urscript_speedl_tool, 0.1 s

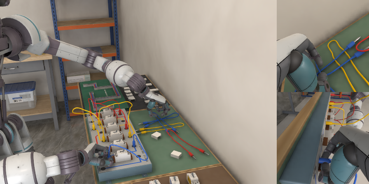R -144 785 1124, 84 47 26, -22 -14 97, 0, tips 21 44 131, 27 70 135, 9 56 79. L 91 798 1544, 3 100 1, -97 3 -24, 9, tips 24 -37 133, 26 -79 135, 9 -54 93. Base. Camera 843, -1 38 92, 100 4 0

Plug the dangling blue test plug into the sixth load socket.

speedl(in_tool([-0.009, 0.001, -0.011, 0.00, 0.00, 0.00]), a=5) # right
rq_move(254) # right
set_thumb([0.011, -0.012, 0.002]) # right
set_index([0.000, 0.011, -0.008]) # right
set_middle([0.000, 0.000, 0.000]) # right
speedl(in_tool([0.033, -0.008, 0.106, 0.00, 0.00, 0.00]), a=5) # left
rq_move(236) # left
set_thumb([0.000, 0.000, 0.000]) # left
set_index([0.000, 0.000, 0.000]) # left
set_middle([0.000, 0.000, 0.000]) # left
set_base([0.000, 0.000, 0.00])
